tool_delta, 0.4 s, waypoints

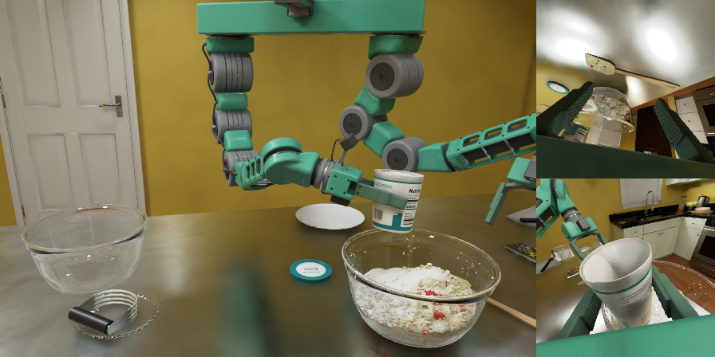R 255 273 763, 92 23 -31, -28 -16 -95, 68. L 508 346 800, -45 84 -30, 56 0 -83, 104. Base. Camera 488, 0 29 96, 100 0 0

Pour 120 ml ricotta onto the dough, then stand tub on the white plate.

R499391458520505511492 L500500500500500500500 B500500500
